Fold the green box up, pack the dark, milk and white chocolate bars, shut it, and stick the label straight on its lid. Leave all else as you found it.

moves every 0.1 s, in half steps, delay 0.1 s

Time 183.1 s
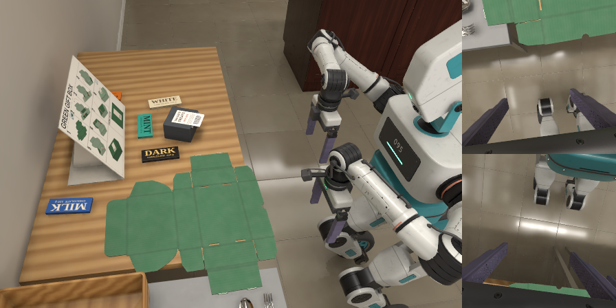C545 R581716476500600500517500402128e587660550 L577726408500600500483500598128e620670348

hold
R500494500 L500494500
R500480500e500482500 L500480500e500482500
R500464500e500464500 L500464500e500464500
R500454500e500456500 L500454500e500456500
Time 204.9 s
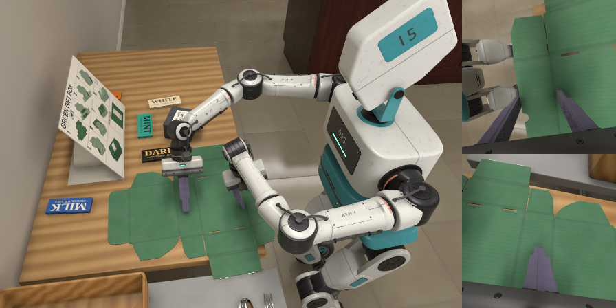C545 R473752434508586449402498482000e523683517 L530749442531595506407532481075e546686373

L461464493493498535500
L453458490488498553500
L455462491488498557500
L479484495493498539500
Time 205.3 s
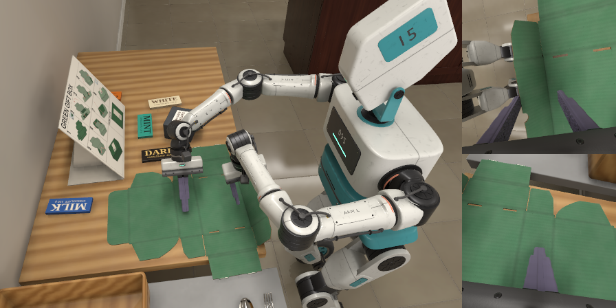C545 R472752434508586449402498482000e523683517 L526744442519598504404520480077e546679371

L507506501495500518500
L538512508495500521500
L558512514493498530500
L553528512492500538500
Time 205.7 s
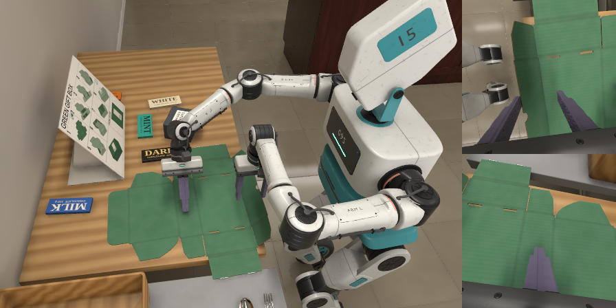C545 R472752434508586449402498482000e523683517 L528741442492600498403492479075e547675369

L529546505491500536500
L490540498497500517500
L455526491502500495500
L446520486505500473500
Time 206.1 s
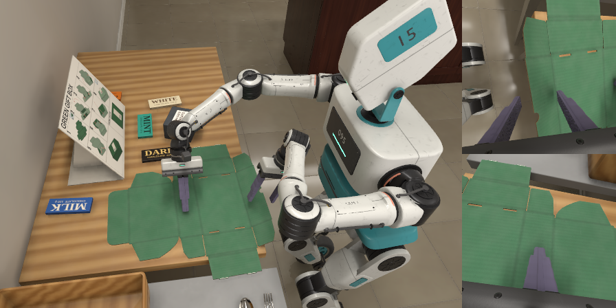C545 R472752434508586449402498482000e523683517 L534748443469595493407469480074e546674374

L454518489509500460500
L462512492509500464500
L467512492507498474460
L482510495504500485460
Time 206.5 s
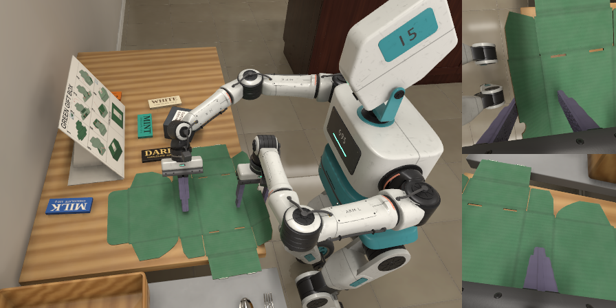C545 R472752434507586449402498482000e523683517 L526751441494600498402493479076e547679370

L489506496501500497460
L492504497501498502460
hold
L491504495500500500460
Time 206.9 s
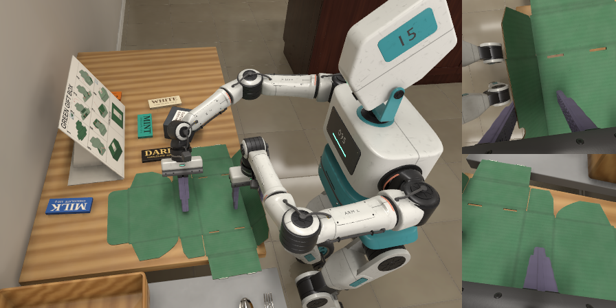C545 R472752434507586449402498482000e523683517 L524752441500600500402500479062e547681370

L495502498500500500460
hold
hold
hold
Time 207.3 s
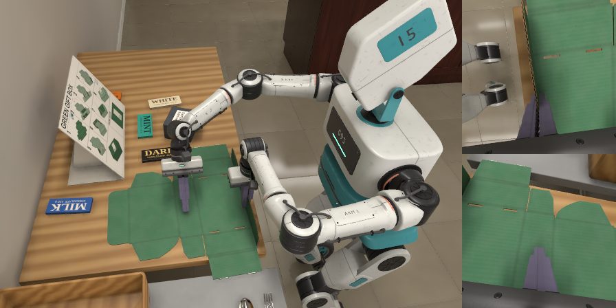C545 R472752434508586449402498482000e523683517 L523752441499600500402499479003e547681369

hold
hold
L502480499498500496500
L499456498
L487432497
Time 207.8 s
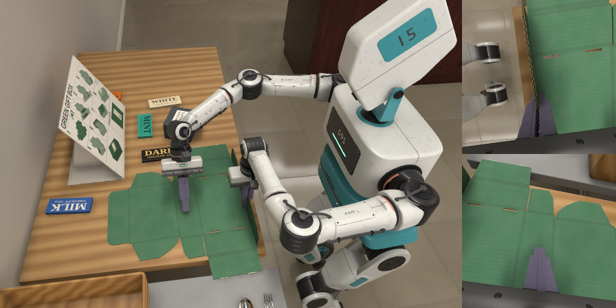C545 R472752434508586449402498482000e523683517 L523751441498600500402499479003e547680369

L477420494
L462416490
L449420487
L437428485
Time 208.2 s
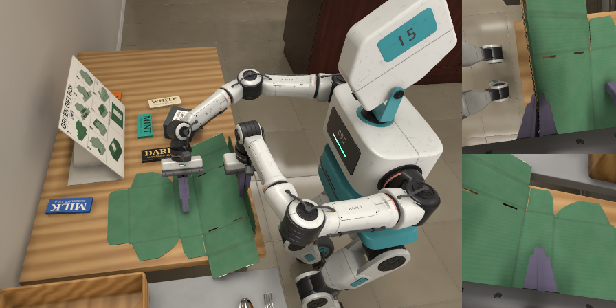C545 R472752434508586449402498482000e523683517 L518734440500600501402501479003e547672371

L429438484
L435456485
L447474488
L467488492
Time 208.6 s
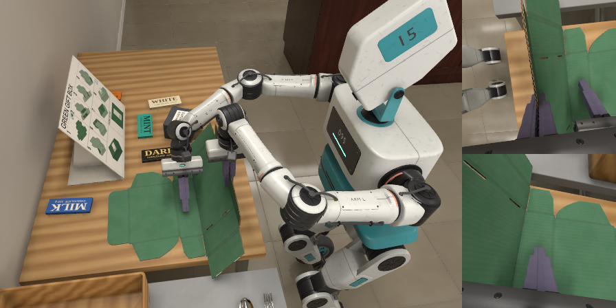C545 R472752434508586449402498482000e523683517 L506720437502600501402502479003e547665376

L487502497
L513518503
L535534507
L553556512
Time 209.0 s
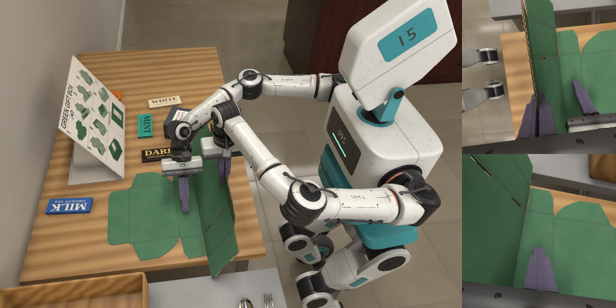C545 R472752434508586449402498482000e523683517 L504719437500600500402500479003e547664377

L563574514
L557588512
R511524504 L549596509e498540487
R511512504 L535598507e497542495
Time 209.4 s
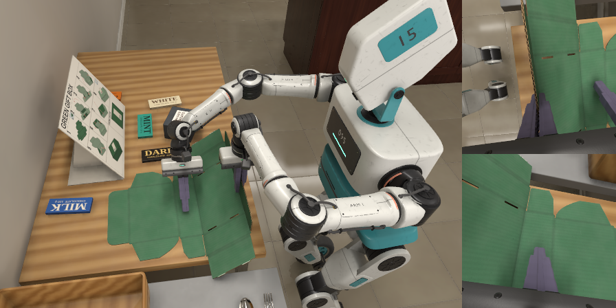C545 R472752434508586449402498482000e523683517 L517732440499600500402499479003e547671371

R512494507 L522592505e497542499
R524466526498498496500 L513572503e498532501
R535442552494498496500 L507548501
R549442576490496498500 L505524502
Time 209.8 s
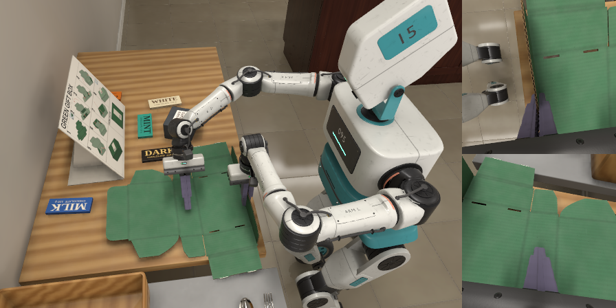C545 R475749436509586450402499481000e523680521 L523750441499600500402499479003e547679370

R563458591489496496500
R571488599
R572514596496498497500
R562534576
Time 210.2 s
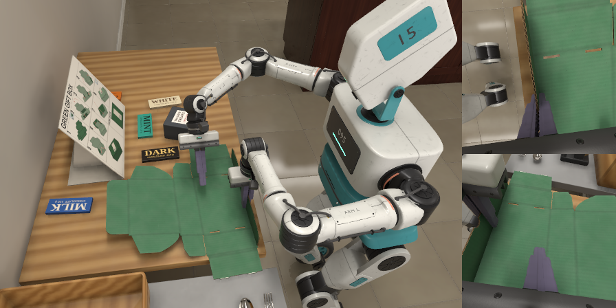C545 R488740455511582444402499479000e531677547 L523752441499600500402499479003e547680370

R547546555
R527550527
R509546509
R501538502
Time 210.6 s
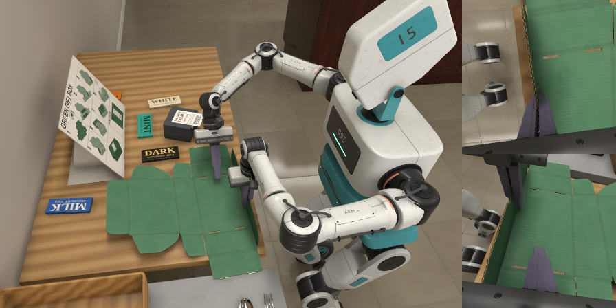C545 R498749467512582444402499479000e540680560 L523752441499600500402499479003e547680370

R501526502
R501526502
hold
hold
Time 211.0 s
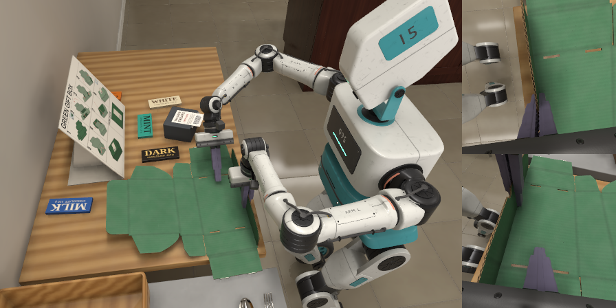C545 R499752467512581443402499479000e540682560 L523752441498600500402498479003e547680370

L497502499500500500500
hold
hold
hold
L497502499500500500500
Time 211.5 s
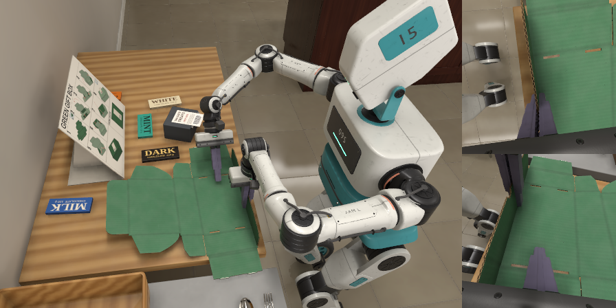C545 R498752467512581443402499479000e540682560 L523752441497600500402497479003e547680370

hold
hold
hold
L497502499501500497540
L497502499501500497540
